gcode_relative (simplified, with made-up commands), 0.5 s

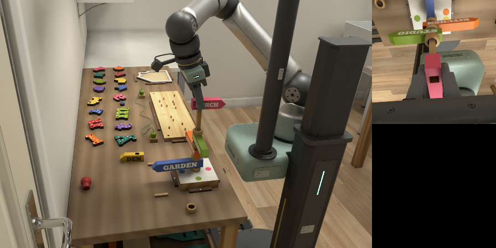R -51 363 263, 1 -28 -96, 100 2 1, 20. Base. Camera -915 607 679, 86 -21 -48, -21 -98 4

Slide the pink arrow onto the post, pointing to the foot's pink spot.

G91 G1 X0.0 Y-0.1 Z-52.9 A0.0 B0.0 C0.0 S0.0
